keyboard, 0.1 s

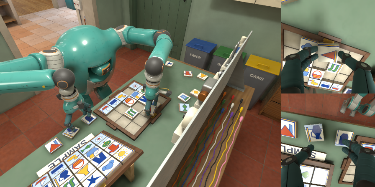R -257 587 453, 0 100 1, 42 -1 91, 74, tips 0 -46 145, 12 45 147, -12 45 147. L 58 582 530, 0 100 1, -36 1 -93, 51, tips 0 34 145, 12 -34 147, -12 -33 147. Base. Camera 657, 1 68 73, 100 -2 0

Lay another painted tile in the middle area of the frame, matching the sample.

R> a12 f4 s7 L> a10 f4 s8 e4 x15
